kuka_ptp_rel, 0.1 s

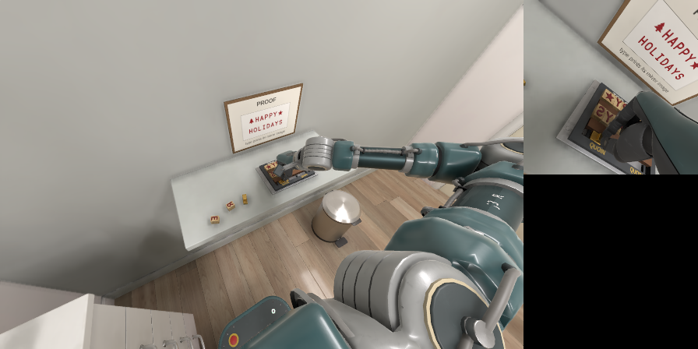R joints 110 90 -127 130 47 -53 57, 432 -310 890, 0 -2 -100, 100 -3 1, 0, tips 15 40 124, 17 51 126, 7 44 72, -10 40 64, -22 39 58. Torso joints 667. Camera 118 -43 1384, 56 -31 -77, -49 -87 0

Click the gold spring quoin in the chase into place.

PTP_REL {A1 -0.40, A2 -0.03, A3 -0.22, A4 -0.17, A5 -0.44, A6 0.57, A7 0.34}
SET_thumb({thumb_x 0.0, thumb_y 3.5, thumb_z -1.2})
SET_index({index_x 0.6, index_y -3.5, index_z -1.7})
SET_middle({middle_x 0.3, middle_y 0.0, middle_z -1.1})
SET_ring({ring_x 0.0, ring_y -0.1, ring_z -1.8})
SET_little({little_x 0.5, little_y 0.5, little_z -1.0})
